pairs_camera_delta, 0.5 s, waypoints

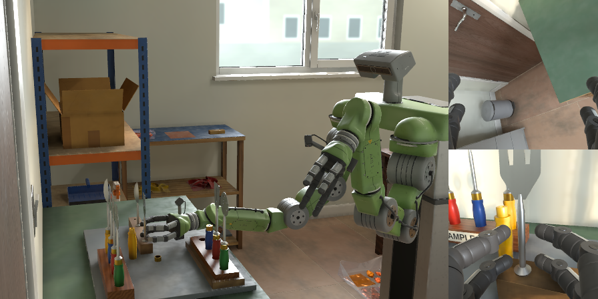R -250 263 1807, -83 12 -54, -55 -19 81, 24, tips 18 -20 147, 18 20 147, -18 20 146, -18 -20 147. L 203 110 1293, -54 77 -34, 6 44 90, 126, tips 18 74 147, 18 -74 147, -18 -74 147, -18 74 147. Base. Camera 745, 1 -97 -22

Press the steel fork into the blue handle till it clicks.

R: position x=+0 y=+0 z=-3 rotation rx=+0.0 ry=+0.0 rz=-0.1 grip=-6 thumb thumb_x=+0 thumb_y=+4 thumb_z=+0 index index_x=+0 index_y=-4 index_z=+0 middle middle_x=+0 middle_y=-3 middle_z=+0 ring ring_x=+0 ring_y=+4 ring_z=+0 | L: position x=+0 y=+0 z=+0 | base forward=+0 left=+0 turn_left=+0.0
